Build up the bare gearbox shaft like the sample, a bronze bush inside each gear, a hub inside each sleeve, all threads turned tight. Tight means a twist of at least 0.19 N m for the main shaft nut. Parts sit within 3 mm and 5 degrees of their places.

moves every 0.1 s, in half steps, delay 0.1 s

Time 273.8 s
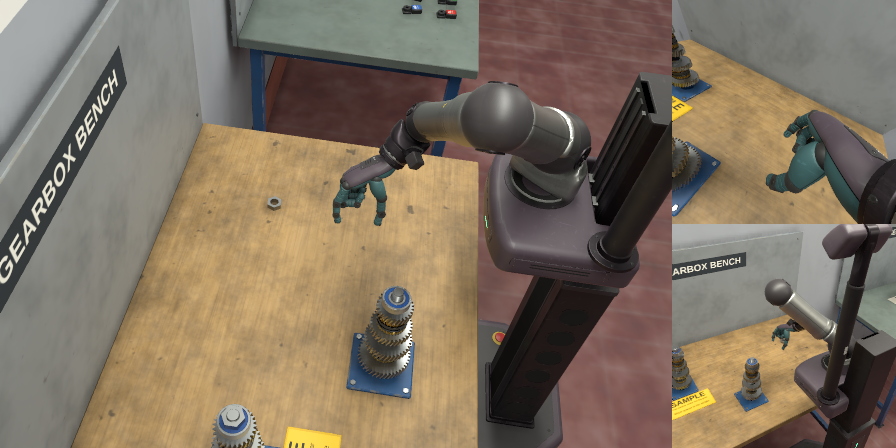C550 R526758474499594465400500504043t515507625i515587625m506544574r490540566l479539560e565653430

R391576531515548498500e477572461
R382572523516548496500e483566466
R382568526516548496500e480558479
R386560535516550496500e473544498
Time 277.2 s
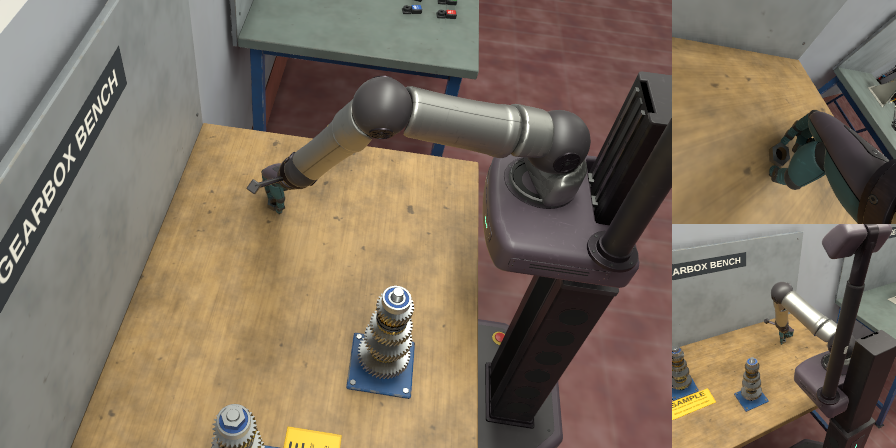C550 R481806526500600500453500588022t515519625i515570625m506544574r490540566l479539560e531680468

Rt500505500i500495500
Rt500505500i500495500
Rt500502499i500497499
Rt500506498i501493498m500500499r500500499l500500499
Rt501511498i502489497m500500497r500500497l500500497
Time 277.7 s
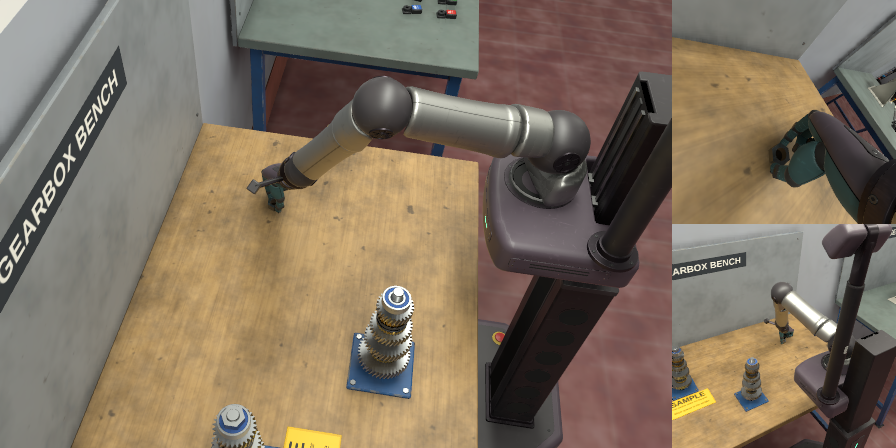C550 R481806526500600500453500588018t515522625i515567626m506544574r490540566l479539560e531681468

Rt501512498i502489497
Rt501512498m500500497r500500497l501500497
R502490501i501489497m500500497r500500497l501501498
R502476501m500500497l501501498
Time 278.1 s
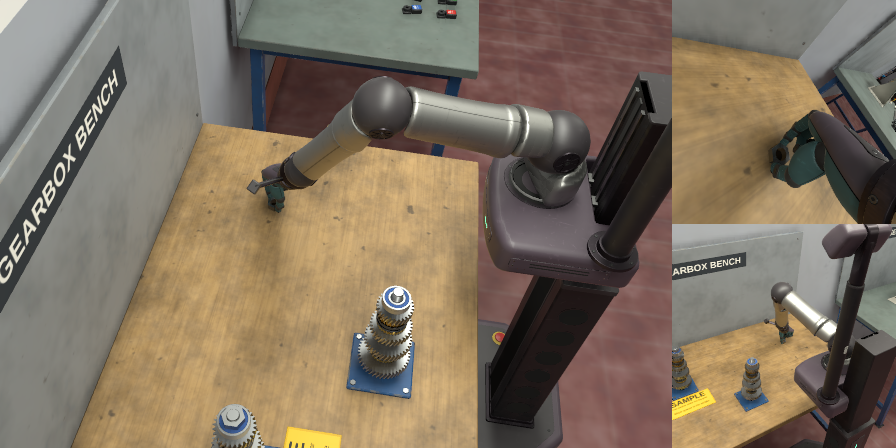C550 R481806526500600500453500588016t515523624i516566625m506544570r490540562l479539556e531681468

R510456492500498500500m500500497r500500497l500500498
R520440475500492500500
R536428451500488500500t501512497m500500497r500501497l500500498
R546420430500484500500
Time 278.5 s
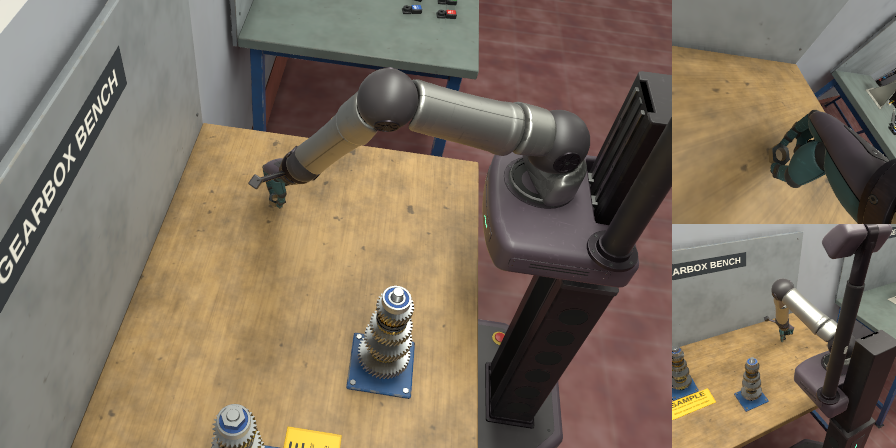C550 R483799524500600500451500587016t515523624i515566625m506544567r491540559l479540554e533676467

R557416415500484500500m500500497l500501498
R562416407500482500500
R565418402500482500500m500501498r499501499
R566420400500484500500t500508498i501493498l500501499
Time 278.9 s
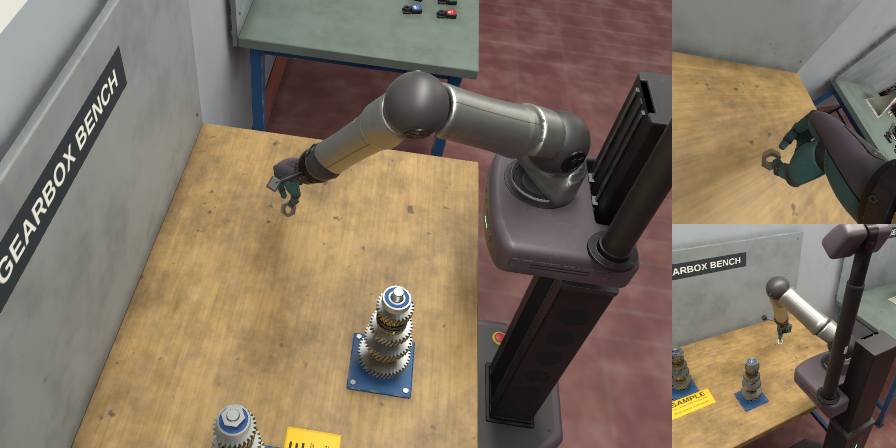C550 R491786511500600500443500582004t516532622i516558623m506544564r491541557l479541552e542665452

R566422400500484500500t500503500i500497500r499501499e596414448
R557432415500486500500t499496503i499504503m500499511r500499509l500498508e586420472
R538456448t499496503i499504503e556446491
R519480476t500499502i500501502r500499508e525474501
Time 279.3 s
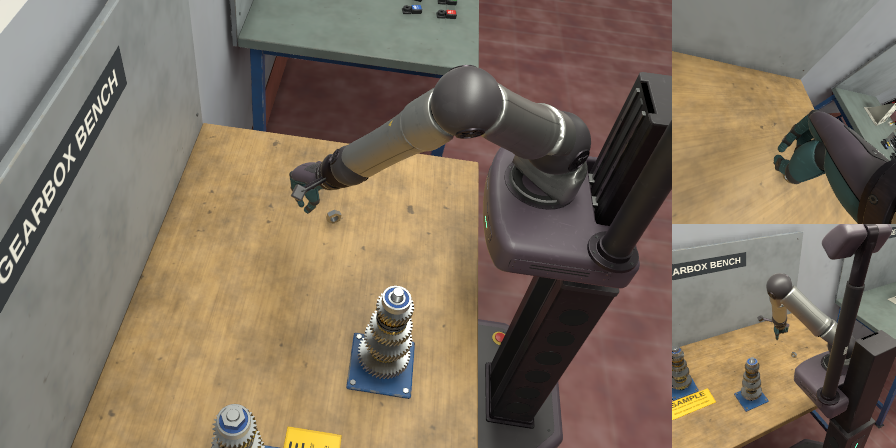C550 R501774495499600500436499577002t515533623i516557625m507543568r490540561l478540556e557652440

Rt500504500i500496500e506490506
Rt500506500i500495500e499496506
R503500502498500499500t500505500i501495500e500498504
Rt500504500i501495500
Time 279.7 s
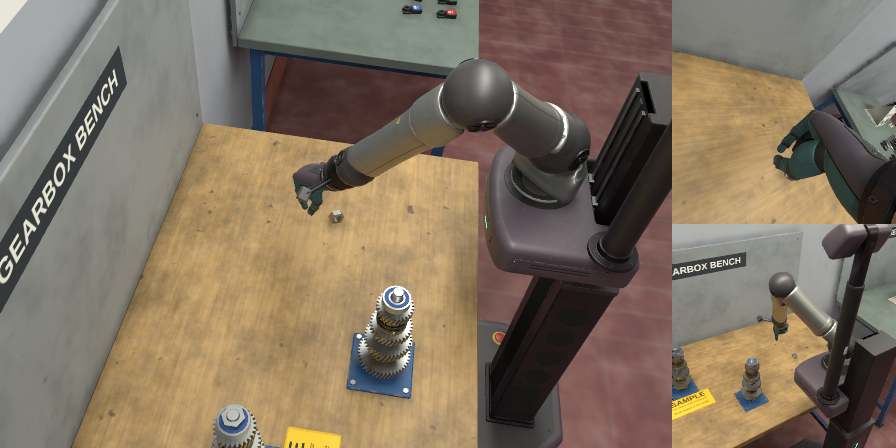C550 R502772493499600500435499576000t515537624i516555626m507543574r490540566l478539560e560649440

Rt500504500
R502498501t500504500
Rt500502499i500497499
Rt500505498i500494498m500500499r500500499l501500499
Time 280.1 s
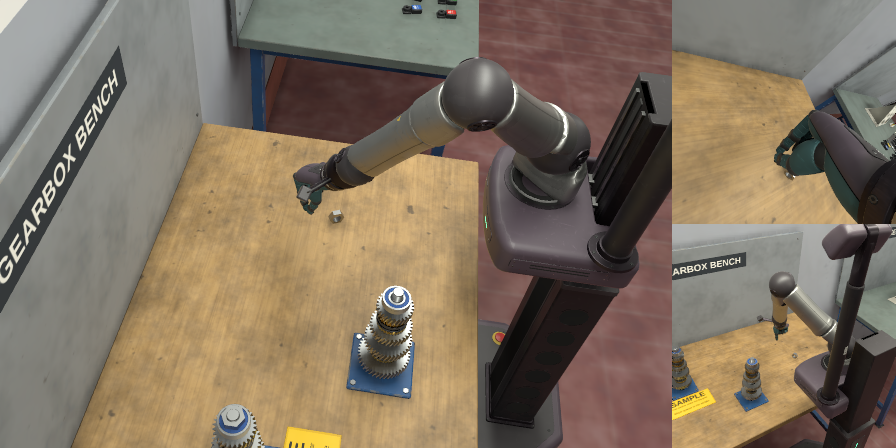C550 R502772493500600500435500576000t515540625i517552626m507544574r490540566l478539560e560649440

Rm500500498r500500498l501500498
R504502505500502500500t500499500i500501500
R508506510500506500500t500484501i499517502m499500500r500500499l500500499
R515514518500512500500t501474501i498531501m500500502r500500501l500500501
R521522527500516500500t500471500i499531500r500500502l500500502
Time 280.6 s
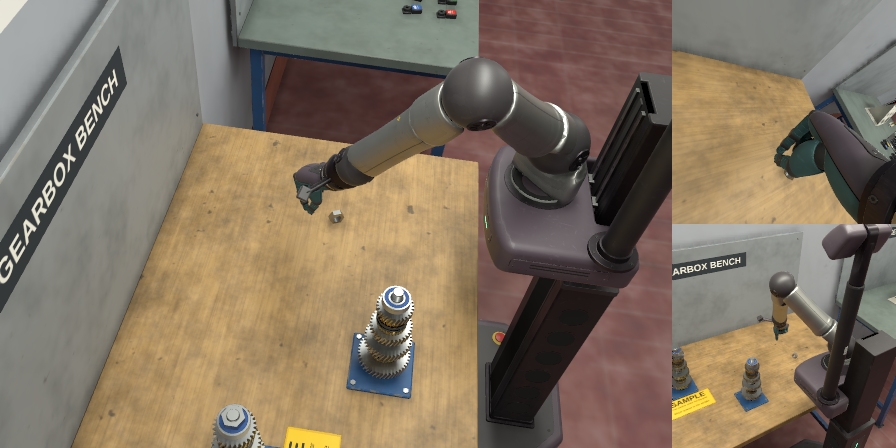C550 R502773494500600500436500577000t515536625i516554626m506544572r490540564l479539558e560649440

R528530535500520500500i499521498
R535538544500522500500
R542540551500526500500i500503499
R546542555500528500500
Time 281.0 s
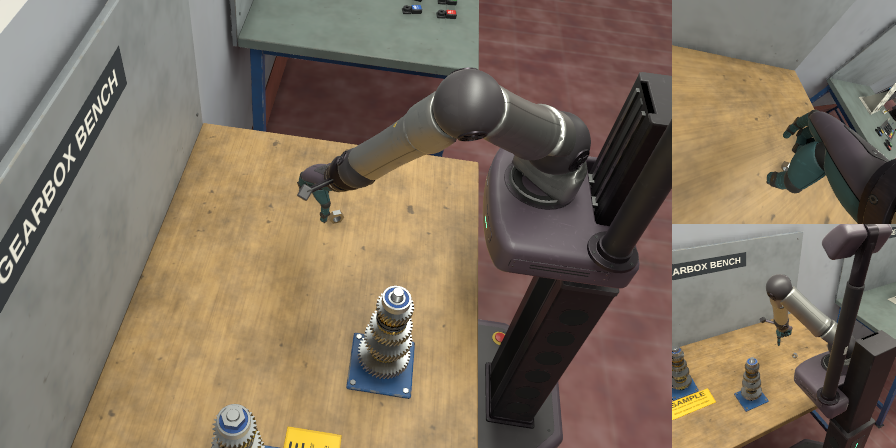C550 R506777498500600500444500583041t515508625i515586626m507544574r490540566l479539560e557654438

R552542554500528500500
R554542550500528500500
R552540542500526500500
R548540533500524500500
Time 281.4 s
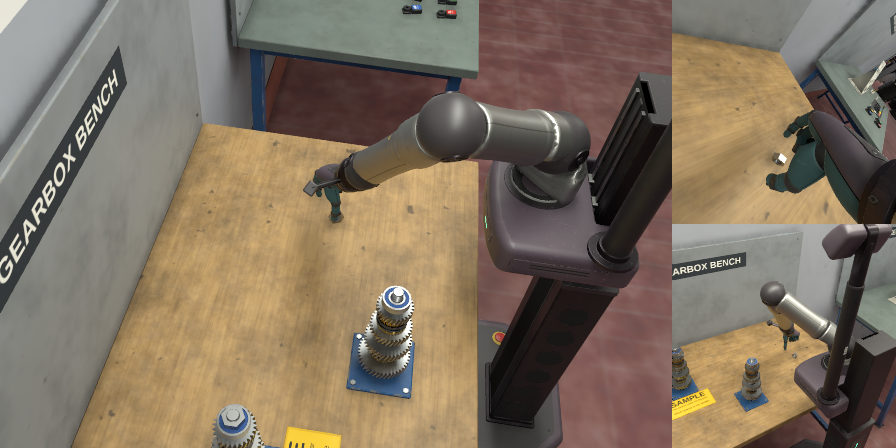C550 R513784507500600500457500590043t515507625i515587625m507544574r490540566l479539560e552662436

R537540524500520500500
R528540516500514500500
R515532509500510500500
R510524506
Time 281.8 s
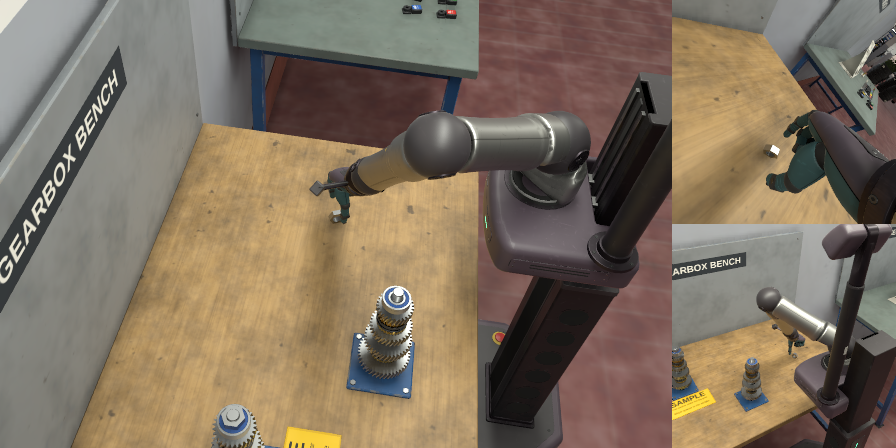C550 R520791511500600500468500595043t515507625i515587625m507544574r490540566l479539560e548670434

R505514503
hold
hold
R502500501
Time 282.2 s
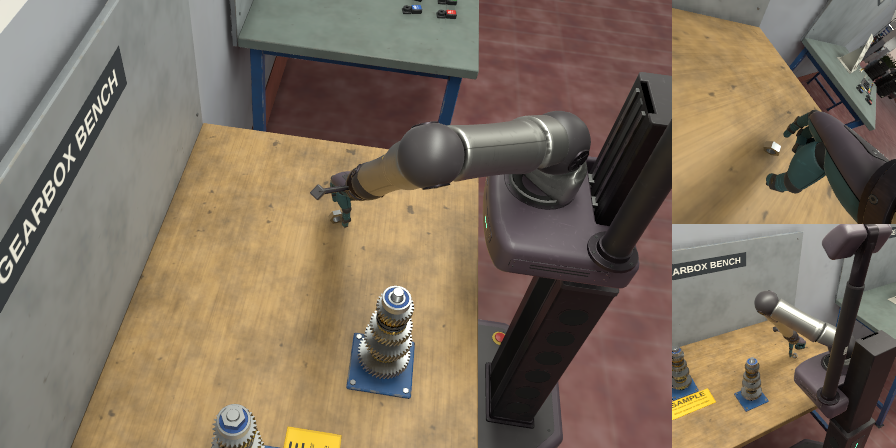C550 R521794512500600500471500596043t515507625i515587625m507544574r490540566l479539560e547673433

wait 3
R502510501
R502522501
R503532499
R503534499
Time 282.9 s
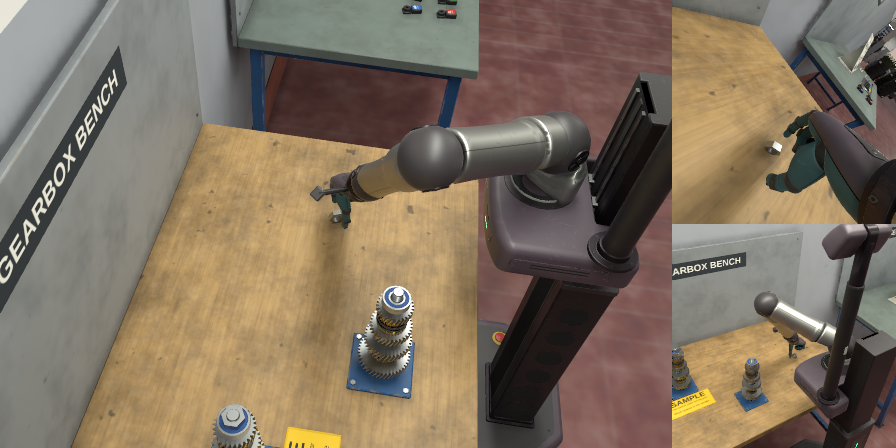C550 R521795511500600500471500596043t515507625i515587625m507544574r490540566l479539560e547675433

R505526496
R504518493
R504508489
R506504485
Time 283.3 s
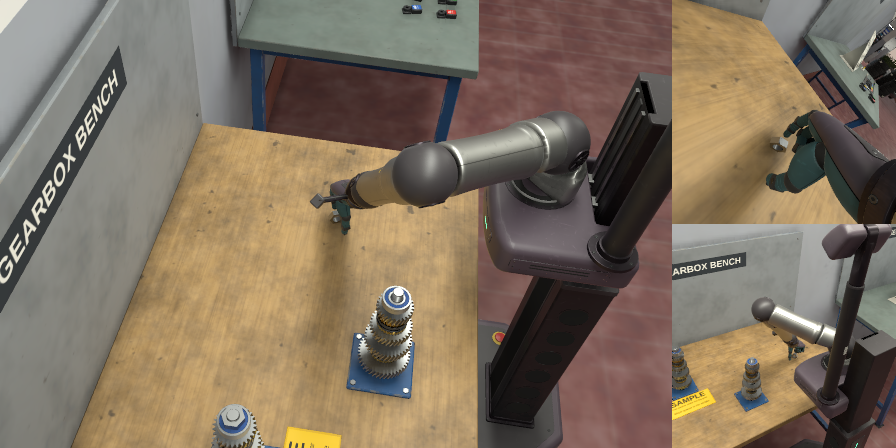C550 R521800511500600500471500596043t515507625i515587625m507544574r490540566l479539560e546681431

R507502483
R507500483
R506500485
R505500487
